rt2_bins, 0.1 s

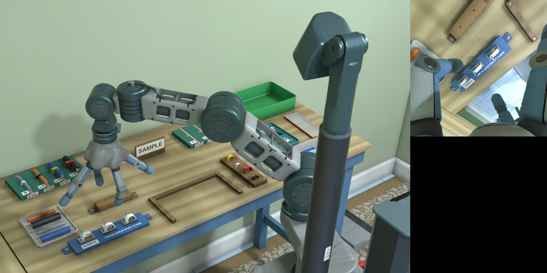R 533 344 136, 0 0 -100, -100 -7 0, 79, tips 0 -49 157, 124 0 139, 0 49 158, -124 0 138. Base. Camera -676 832 1091, 72 -46 -52, -53 -85 3

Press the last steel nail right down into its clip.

0 129 128 129 128 128 128 128 128 128 128 128 128 128 128 128 128 128 128 128 128 128 128
